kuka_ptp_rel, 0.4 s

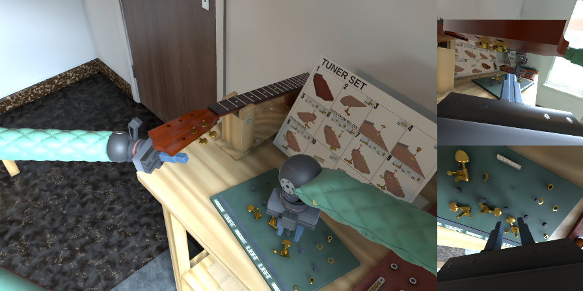R joints 110 51 -111 124 -83 79 -112, 628 -192 876, 0 0 -100, 4 -100 0, 31. L joints 76 63 -93 116 21 39 -123, 675 127 936, 6 -98 19, -100 -6 0, 0. Torso joints 517. Base. Camera 73 -295 1719, 62 33 -71, 46 -89 -1

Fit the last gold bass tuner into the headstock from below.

R: PTP_REL {A1 -1.13, A2 -0.02, A3 -0.39, A4 0.08, A5 -1.31, A6 -0.71, A7 0.28}
SET_base({forward -0.1, left -0.1, turn_left -0.04})
